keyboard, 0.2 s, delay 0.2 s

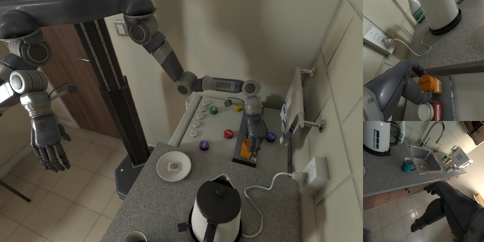R -413 489 371, 0 100 0, 32 0 -95, 96, tips 15 -12 123, 21 106 124, 4 106 125, -13 107 122, -28 104 102. L 247 670 513, 0 100 0, -12 0 99, 52, tips 14 -13 124, 23 -80 125, 7 -80 125, -9 -40 66, -21 -39 59. Base. Camera 791, -5 71 71, 100 7 0

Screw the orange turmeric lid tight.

L> s1 q21
